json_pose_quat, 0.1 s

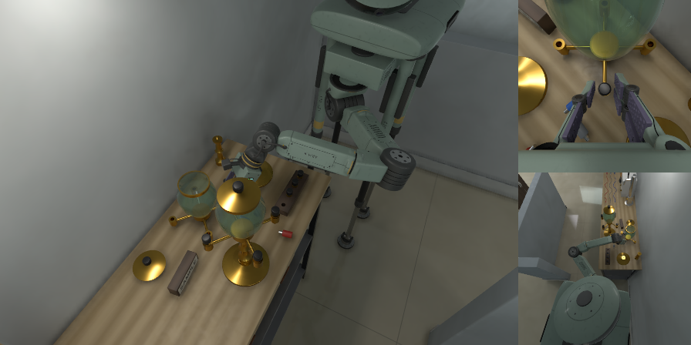R 728 -128 74, 44 -29 -85, -54 -84 0, 32. Base. Camera 1170 336 922, -52 -40 -76, -60 80 -1
{"arm": {"position": [0.728, -0.128, 0.074], "rotation": [0.076, 0.922, -0.274, 0.264], "gripper": 0.032}, "base": [0.000, 0.000, 0.000]}

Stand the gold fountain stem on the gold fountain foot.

{"arm": {"position": [0.720, -0.124, 0.085], "rotation": [0.077, 0.921, -0.276, 0.264]}}
